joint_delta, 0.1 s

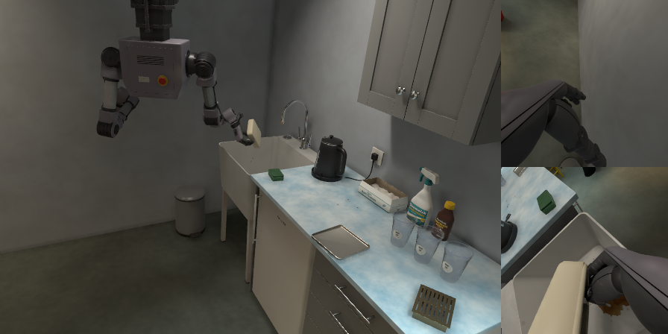R joints 22 2 53 -34 -90 -133, 463 -451 70, 28 -83 -48, -74 13 -66, 0, tips 12 42 124, 21 53 126, 5 57 126, -11 48 122, -28 49 109. L joints -16 8 124 -24 -86 152, 386 406 209, 81 10 -57, 47 -70 54, 96, tips 15 12 123, 26 -105 124, 5 -106 125, -16 -106 122, -40 -102 103. Torso joints 684. Base. Camera -1709 -565 914, 90 5 -43, 8 -100 5

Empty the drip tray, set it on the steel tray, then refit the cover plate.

R538480389415510554500t508533481i498480490m500486493r500500500l499501500 L500500500501500500500 B500500500
